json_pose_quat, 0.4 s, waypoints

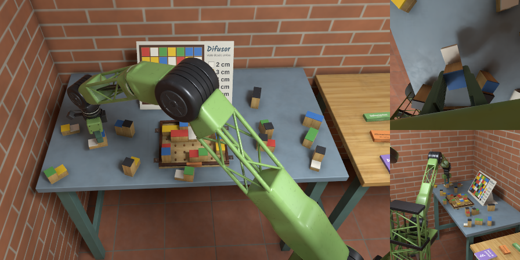R 985 111 83, 0 0 -100, 82 -57 0, 34. Base. Camera 173 526 1074, 42 -52 -75, -77 -63 1
{"arm": {"position": [0.985, 0.111, 0.083], "rotation": [0.002, 0.886, 0.464, 0.002], "gripper": 0.034}, "base": [0.000, 0.000, 0.000]}

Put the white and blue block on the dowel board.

{"arm": {"position": [0.922, 0.055, 0.133], "rotation": [-0.002, 0.791, 0.612, -0.001], "gripper": 0.000}}
